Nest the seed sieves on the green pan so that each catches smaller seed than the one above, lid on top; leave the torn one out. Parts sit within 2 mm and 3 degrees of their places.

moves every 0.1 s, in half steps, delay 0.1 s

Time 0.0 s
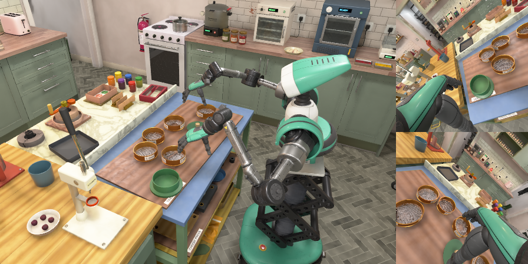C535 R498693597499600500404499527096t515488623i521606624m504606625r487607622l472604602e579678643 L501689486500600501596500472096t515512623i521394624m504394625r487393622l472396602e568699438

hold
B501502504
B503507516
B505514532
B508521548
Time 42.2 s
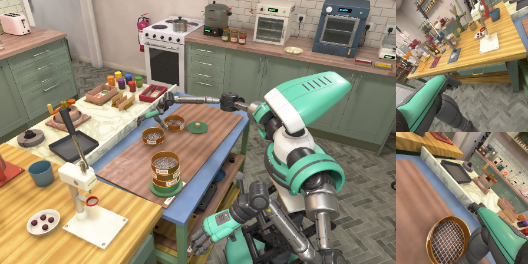C535 R438741597500600501401500516096t515463606i521630607m504631608r487631605l470624585e546696601 L515689380500600501599500516096t515512623i521394624m504394625r487393622l472396602e597699365

R501548498
R502536501
R502524499
R501510498
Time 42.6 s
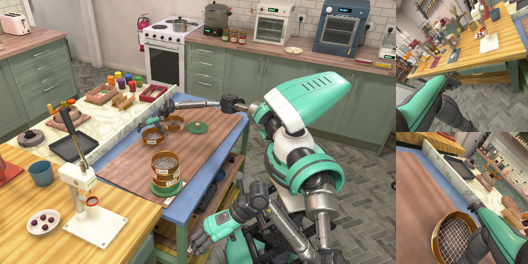C535 R438749597500600500401500516096t515463606i521630607m504631608r487631605l470624585e546698601 L515689380500600501599500516096t515512623i521394624m504394625r487393622l472396602e597700365

hold
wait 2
Rt500505506i500495505m500494505r500494505l502495506
Rt500511510i500489510m500489510r500488509l502490511
Rt500511509i500488510m500488510r500487510l502489511
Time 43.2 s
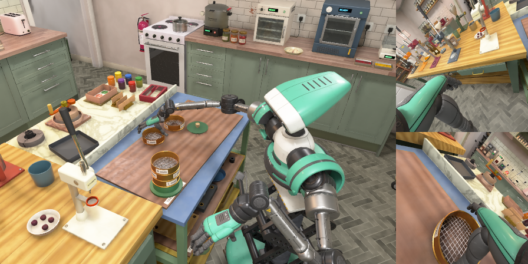C535 R438750597499600500401499516096t515464607i521629608m504629609r487629606l470623587e546699601 L515689380500600501599500516096t515512623i521394624m504394625r487393622l472396602e597699365

Rt500510506i500486509m500487509r500488509l501489509
Rt500500501i500485509m500487508r500489507l500489508
Rt500497497i500496502m500499500r500495503l500498502
Rt500505502i499495501
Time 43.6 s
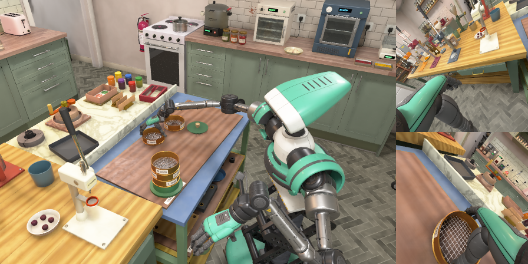C535 R437749597499600500401499516096t515472614i521617619m504616621r487613618l472608600e546699601 L515689380500600501599500516096t515512623i521394624m504394625r487393622l472396602e597699365

Rt500512505m500500497
R502504501t500507503i500499499m500500499
R500500500t499501499i500498500r500498501
R499492498i500494502m500497501r500496501
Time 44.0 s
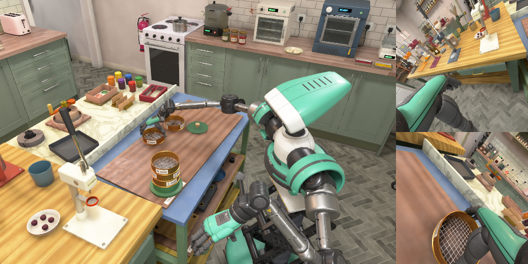C535 R438749597500600500401500516096t516476616i521617618m504617619r487613618l472609599e546699601 L515689380500600501599500516096t515512623i521394624m504394625r487393622l472396602e597700365

R501482496m500496501
R503466490t498506504i500491505m500492504l500496502
R507452481t498507504m500493503
R512440464499500502500t501508504i500492504r500501500l500497502
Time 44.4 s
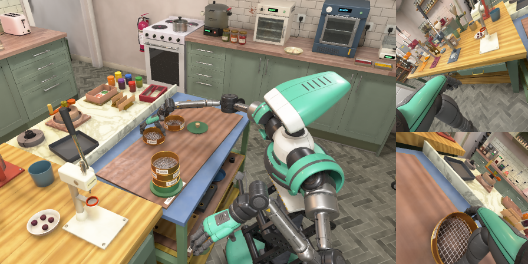C535 R438745595499600500401499516096t514478617i521611621m504612621r487610619l472606601e547697602 L515689380500600501599500516096t515512623i521394624m504394625r487393622l472396602e597699365

R517428447499498502500t501509503i500492503m500496502r500501500l500498502
R515438446499496502500t501495499i500500501m500501502r500499501l500499501
R509466469t500500502i500500501m500499503r500496502l500498501
R502492492500500500500t500501502m500497502r500496502
